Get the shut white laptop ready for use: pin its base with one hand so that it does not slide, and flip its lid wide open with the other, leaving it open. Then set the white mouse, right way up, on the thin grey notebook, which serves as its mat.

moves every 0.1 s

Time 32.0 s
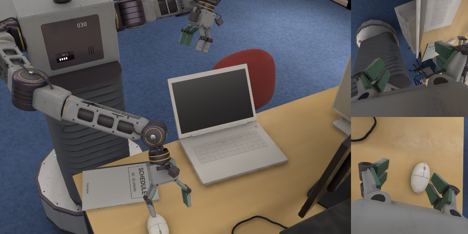C539 R492734432518584449405502469098e388664491 L515680581469586460549479415112e507680687

R477498486
R481498489e487496492
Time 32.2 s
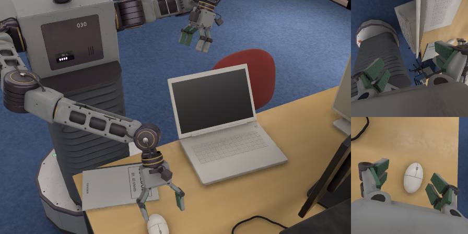C539 R488734429518584450405502469098e384664488 L515680581469586460549479415112e507680687

R488498494
hold
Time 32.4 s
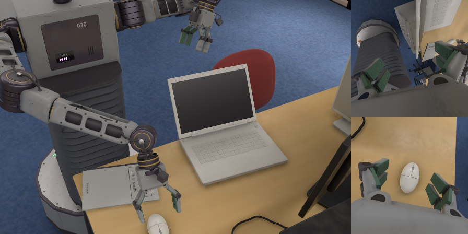C539 R486734428518584450405502469098e381662486 L515680581469586460549479415112e507680687

hold
hold
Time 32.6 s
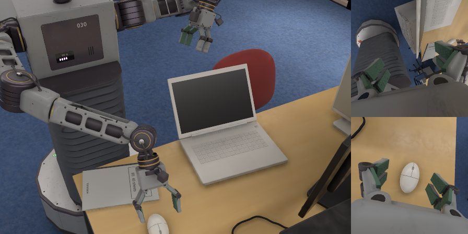C539 R486734428518584450405502469098e381662486 L515680581469586460549479415112e507680687

R497504497
R495510493
